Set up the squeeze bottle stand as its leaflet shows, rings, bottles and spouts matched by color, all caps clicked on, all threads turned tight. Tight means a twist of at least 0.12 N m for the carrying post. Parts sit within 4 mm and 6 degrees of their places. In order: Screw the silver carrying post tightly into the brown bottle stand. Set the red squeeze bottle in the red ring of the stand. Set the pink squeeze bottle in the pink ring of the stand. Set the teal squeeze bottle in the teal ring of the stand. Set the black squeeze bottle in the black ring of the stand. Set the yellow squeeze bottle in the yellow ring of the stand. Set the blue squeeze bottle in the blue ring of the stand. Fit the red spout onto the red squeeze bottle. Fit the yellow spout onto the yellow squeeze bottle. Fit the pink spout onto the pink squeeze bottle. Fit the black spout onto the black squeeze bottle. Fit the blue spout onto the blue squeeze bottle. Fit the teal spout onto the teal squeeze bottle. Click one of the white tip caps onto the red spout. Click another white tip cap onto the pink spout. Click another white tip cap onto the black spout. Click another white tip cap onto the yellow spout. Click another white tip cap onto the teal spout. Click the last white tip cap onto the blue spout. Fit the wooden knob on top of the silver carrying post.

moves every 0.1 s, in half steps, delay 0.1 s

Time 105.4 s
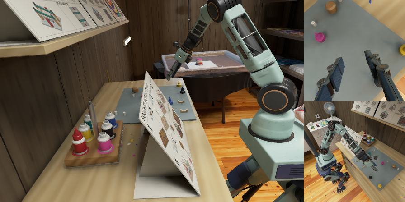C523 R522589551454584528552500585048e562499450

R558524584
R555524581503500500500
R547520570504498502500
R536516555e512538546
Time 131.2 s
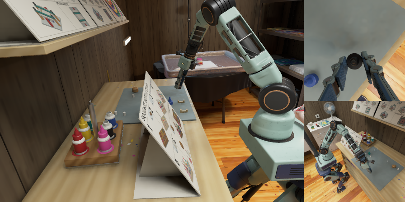C523 R530600540471593522561500579032e556500446

R435464423495500496500
R433468420495500496500
R435468419495498496500e497486440
R436468421495498496500
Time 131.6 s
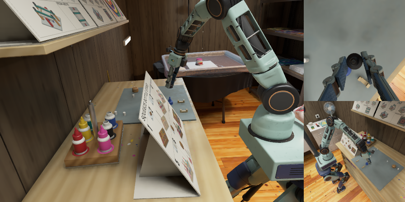C523 R516592522473594519561501579032e557495432

R432468419495500496500
R433470420495500496500
R435470419
R433470420496498498500
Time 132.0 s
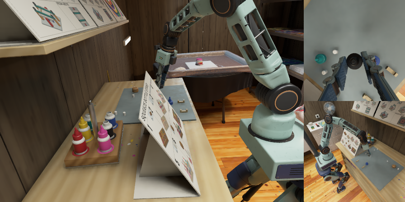C523 R501585504476596516560502580032e557492420

R435470419495498496500e490504460
R435474419
R433478417498500497500
R435482416
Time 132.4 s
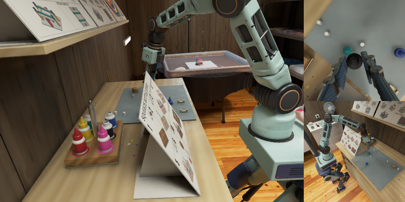C523 R487578486478596514560502580032e556493410

R434488415499498498500
R435494413
R435498413502498499500e479520458
R435502413
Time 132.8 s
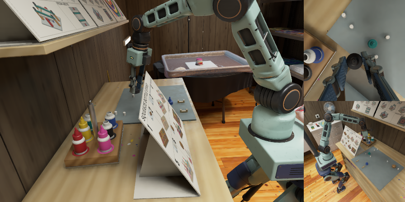C523 R474576469479597514560501580032e554495402

R439506411503500500500
R441510411502500503500
R442514409504498505500
R447518412506496508500
